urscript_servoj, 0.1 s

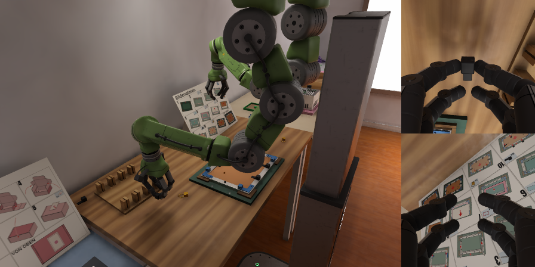R joints 15 -5 55 71 115 149 48, 518 -333 235, 12 -11 -99, 58 81 -2, 24, tips 18 -20 147, 18 20 147, -18 20 146, -18 -20 146. L joints 20 -28 42 89 138 133 -60, 367 272 84, 1 -11 -99, 99 12 -1, 13, tips 18 14 147, 18 -15 147, -18 -10 146, -18 12 146. Torso joints 836. Base. Camera -196 778 668, 54 -72 -44, -81 -58 -3
servoj([0.2623, -0.0794, 0.9599, 1.2418, 2.0066, 2.5919, 0.8356]) # right
rq_move(206) # right
set_thumb([0.018, -0.020, 0.147]) # right
set_index([0.018, 0.020, 0.147]) # right
set_middle([-0.018, 0.020, 0.146]) # right
set_ring([-0.018, -0.020, 0.146]) # right
servoj([0.3488, -0.4942, 0.7362, 1.5603, 2.4046, 2.3160, -1.0544]) # left
rq_move(229) # left
set_thumb([0.018, 0.014, 0.147]) # left
set_index([0.018, -0.015, 0.147]) # left
set_middle([-0.018, -0.010, 0.146]) # left
set_ring([-0.018, 0.012, 0.146]) # left
set_torso([0.836])
set_base([0.000, 0.000, 0.0000])

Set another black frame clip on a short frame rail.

servoj([0.2622, -0.0783, 0.9592, 1.2411, 2.0071, 2.5920, 0.8359]) # right
set_thumb([0.018, -0.021, 0.147]) # right
set_index([0.018, 0.021, 0.147]) # right
set_middle([-0.018, 0.019, 0.146]) # right
set_ring([-0.018, -0.019, 0.147]) # right
servoj([0.1685, -0.5350, 0.7089, 1.6461, 2.4261, 2.3029, -0.8606]) # left
rq_move(255) # left
set_thumb([0.018, 0.011, 0.146]) # left
set_index([0.018, -0.010, 0.145]) # left
set_middle([-0.018, -0.009, 0.145]) # left
set_ring([-0.018, 0.011, 0.145]) # left
set_base([0.000, 0.000, 0.0003])
